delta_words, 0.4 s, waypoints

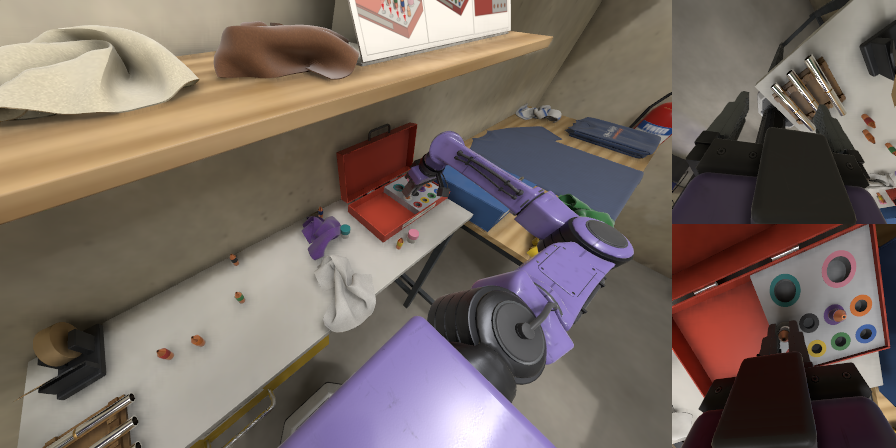R 251 494 596, -16 94 30, 88 0 47, 16. L -465 432 -101, 1 100 0, 21 0 98, 94. Base. Head -38 48. Camera 553, 0 74 67, 100 0 0

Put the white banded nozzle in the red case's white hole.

R down 11 ccw 1 close 16 L right 0 tipaway 0 B500500500
